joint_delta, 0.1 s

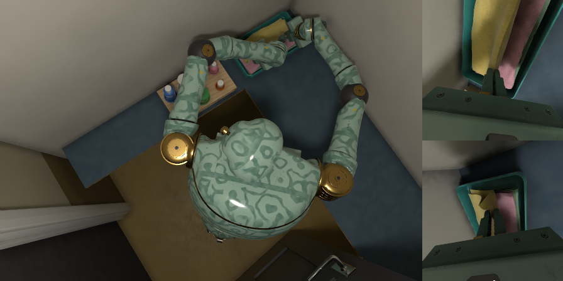R joints 89 13 -90 54 -114 68 -114, 677 -61 72, 28 29 -92, -64 -65 -40, 8. L joints 105 4 -118 81 107 -92 63, 557 58 72, 29 30 -91, -64 -65 -41, 3. Torso joints 287. Base. Camera -47 118 1472, 15 3 -99, 22 -98 1

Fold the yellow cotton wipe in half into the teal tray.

R499506485508497516500497 L486500508500501513496497
